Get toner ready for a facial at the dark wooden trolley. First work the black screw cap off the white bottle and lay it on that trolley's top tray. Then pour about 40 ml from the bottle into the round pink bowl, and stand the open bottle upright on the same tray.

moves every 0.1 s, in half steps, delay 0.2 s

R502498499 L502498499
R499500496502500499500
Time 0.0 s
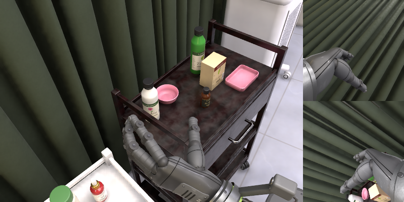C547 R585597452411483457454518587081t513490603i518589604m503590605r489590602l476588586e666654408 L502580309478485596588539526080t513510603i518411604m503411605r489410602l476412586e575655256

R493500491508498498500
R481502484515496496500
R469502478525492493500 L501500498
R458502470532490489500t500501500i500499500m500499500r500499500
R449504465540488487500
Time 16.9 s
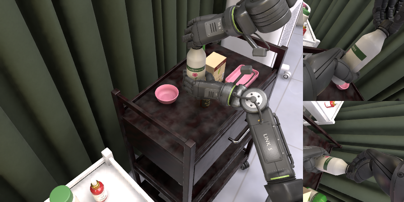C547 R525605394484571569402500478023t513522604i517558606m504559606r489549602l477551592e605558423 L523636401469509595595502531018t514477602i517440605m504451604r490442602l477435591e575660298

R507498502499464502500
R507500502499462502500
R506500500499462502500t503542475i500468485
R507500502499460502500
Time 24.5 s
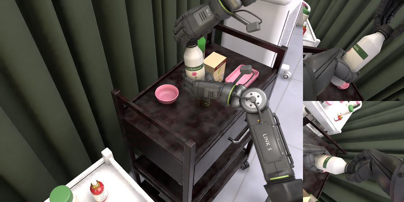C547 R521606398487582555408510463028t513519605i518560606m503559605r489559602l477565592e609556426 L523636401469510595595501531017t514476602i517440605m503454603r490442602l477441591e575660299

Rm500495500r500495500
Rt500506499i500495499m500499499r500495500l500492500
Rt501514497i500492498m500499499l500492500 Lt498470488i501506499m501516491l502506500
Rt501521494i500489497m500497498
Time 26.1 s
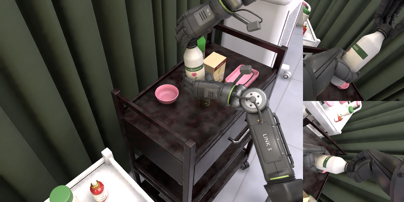C547 R521606398483583553410509458022t514524604i519560606m504557606r489551602l477552592e610557427 L523636401469509595595500531017t514476602i518439605m503455603r490442602l477441591e575660299

R505498503493458506500e532522535
R504498501493460506500
R504498499493470506500t502542475i499466485m500483492
hold
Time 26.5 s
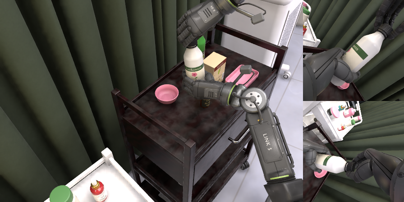C547 R522605398470584545421505439022t517525603i517561606m504557606r489550602l477552592e615560433 L523636401469510594595501531017t514476602i518439605m503455603r490442602l477441591e575660299

hold
Rt501537479i499466485m501488494
hold
Rt502539477i499465484m502487494
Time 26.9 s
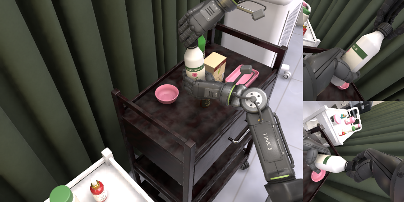C547 R522606398465584541426502433019t515526603i517561606m502554605r489550602l477552592e617562434 L523636401469509595595501531017t514476602i518439605m503455603r490442602l477441591e575660299

Rt500522491i500481495m501493497
Rt501500500i501500500m499500500
Rt500499500i500501500m499501500r500501500l500501500
Rt500499500i500502500m500501500r500502500l500502500
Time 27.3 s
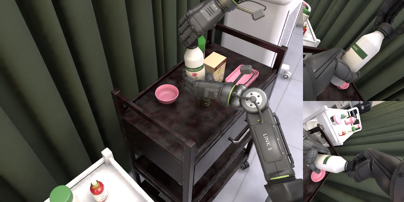C547 R522606398465584541426502433023t516524604i518562606m502556606r489550602l477552592e617562434 L523636401469509595595501531017t514476602i518439605m503455603r490442602l477441591e575660299

Rt500500499i500502499m500501499r500503500l500503500
Rt500499499i500502499m500502499r500504500l500504500
Rt498491500i500506499m500508499r500513500l499512500 Li500506499m501515492l503505499
Rt497484501i500509500m501515500r500513500l500515500
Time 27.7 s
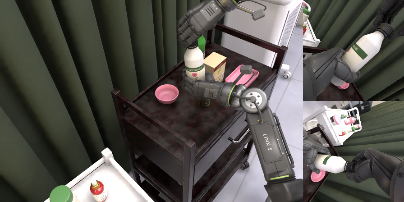C547 R522605398465584541426502433028t516521603i518565606m502558605r489554602l477556592e617562434 L523636401469509595595501531017t514476602i518439605m503455603r490442602l477441591e575660298

Ri500507500m501512500r500512500l500514500
R501500498t498493501i500502500m501506501r500508500
Rt499499500m500501500l500504500
hold
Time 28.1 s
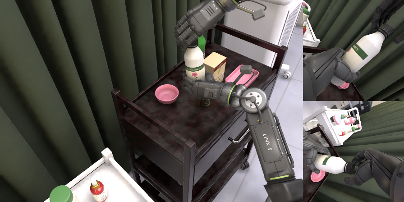C547 R522606398465584541426502433052t513507604i518572606m503571605r489569602l476572592e617562434 L523636401469510595595501531016t513476602i518440605m504455603r490442602l478441591e575660298

Ri500499500
R503498497500498500500
R503498497500496500500 L501498498500502500500
R504498499501494502500 L501498498500508500500
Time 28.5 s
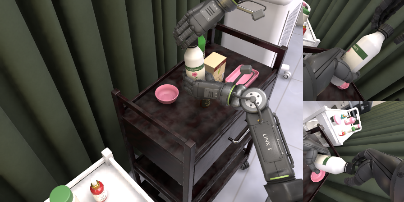C547 R522606398465584541426502433051t513508604i518571606m503571605r489570602l476573592e617562435 L523636401469510595595501531016t513476602i518440605m504455603r490442602l478441591e575660298

R502498499499490502500 L501498496500518500500
R504498499495482505500 L501498496500528500500
R504498499494474508500 L500498494500538500500
R504498499493470510500 L500498494500542500500
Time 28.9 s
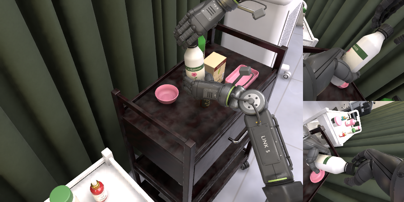C547 R522606398462584538430500429050t513508604i518571606m503571605r489570602l476573592e618563436 L524636401477510597597501523016t513476602i518440605m504455603r490442602l478441591e572659295

R504498499493468512500 L500498494500540500500
R504500499493468512500 L500498494500532500500
R504500499493472510500 L500496494500522500500
R504498499494478508500
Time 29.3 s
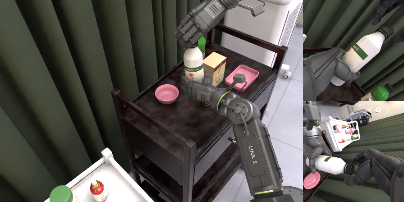C547 R522605397450582526445493417050t513508604i518571606m503571605r489571602l476573592e621568439 L524637400500509600600500500016t513476602i518440605m504455603r490442602l478441591e562656287

hold
R502498499499492502500 Lt500470488i500504500l502505500
hold
hold
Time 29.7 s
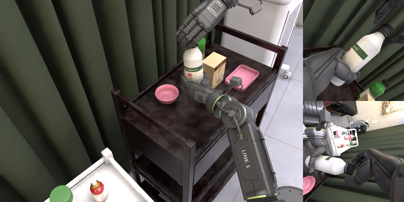C547 R522605397446581520452490413050t513508604i518571606m503571605r489571602l476573592e622572441 L524636400503509600600500497016t514476602i518440605m504455603r490442602l477440591e560655285

hold
hold
R505500496t500503500i500498500m500497500r500498500l501499500
R505502496t500505500m500499500r500495500l501494500
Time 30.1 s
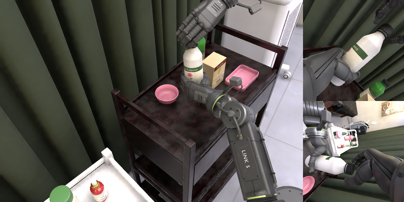C547 R522605397445581520453490412050t513508604i518571606m503571605r489571602l476573592e622572441 L524636400503509600600500497016t514476602i518439605m504455603r490442602l477440591e559655285

Rt500511500i500495500m500498500
Rt500504500m500496500r500496500l500498499
R504500499t500504500i500495500m500495500r500495500l499498499
Rt500503500i500495500m500495500r500495500l499497500
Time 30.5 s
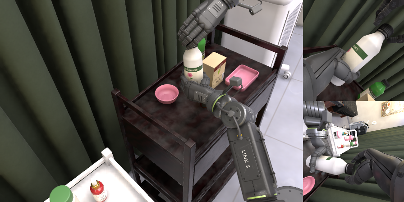C547 R522606397445581520453490412039t513516604i518566606m503568605r489566602l477567592e623573441 L524636400503509600600500497016t514476602i518439605m504455603r490442602l477440591e559655285

Ri500494500m500495500r500494500l500495500
Rt500503500i500494500m500495500r500494500l500494500
R501498498t500503500i500494500m500495500r500494500l500495500
Rt500504500i500500499m500495500r500494500l500495500
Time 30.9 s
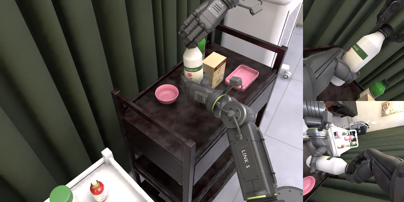C547 R522606397445581520453490412030t513519604i518560606m503561605r489558602l477561592e623573441 L524636400503510599600500497016t514476602i518439605m504455603r490442602l477440591e559655285

Rt500499500m500495500r500494500l500495500
Rt500501500i500496500m501500500r500498500l500495500
Rt500509498i500492499m501498499
Rt501516496i500489498m500497498
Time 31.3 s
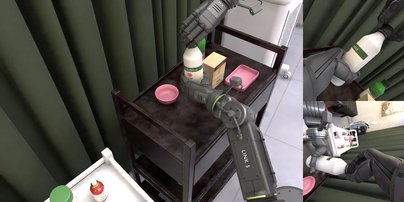C547 R522606397445581520453490412029t513518605i518560605m503558606r489552603l477556592e623573441 L524636400503510599600500497016t514476602i518439605m504455603r490442602l477440591e559655285

Rt501519495i499489497m500495498
hold
Ri499488497r500499500l500499500
hold
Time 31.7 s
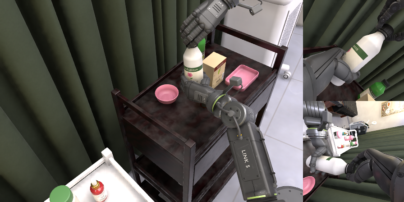C547 R522606397445581520453490412026t513521604i517559606m503558605r489553603l477555592e623573441 L524636400503510599600501497016t514476602i518439605m504455603r490442602l477440591e559655285

hold
Rt503529489i500481494m500491497
Rt506542477i499473489m501487495
Rt506544474i499471488m501486495
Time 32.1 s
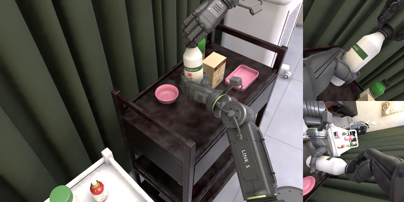C547 R522606397445581520453490412025t513521604i518559606m503558605r489552603l477554592e623573441 L524636400503510599600500497016t514476602i518439605m504455603r490442602l477440591e559655285

R501500498500498500500i496470487m501485494r500499500l500499500
R502500499499488502500t506543474m500484494 Lt501470488i499506499l501505500
R502500501499474504500i497469487e499528504
R503500503497464505500
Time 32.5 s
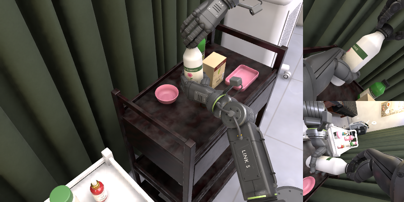C547 R522606397445581518454489412024t513523604i518560606m503559605r489551603l477553592e623573441 L524636400503509600600500497016t514476602i518440605m504455603r490442602l477440591e560655285

R505500503496458507500
R503500503496458507500t505541475i498467485m501482492
R502500501496460507500
R502500499497470505500
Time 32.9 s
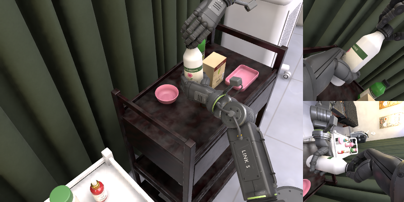C547 R522606398440580503477486404023t516525603i518561606m501559606r489551602l477553592e622580442 L524636400503509600600501497016t514476602i517440605m504455603r490442602l477440591e560655285

Rt502540476i499466485m503482492 Li500505500l502506499
R501498498499492502500
Rt500539477
hold
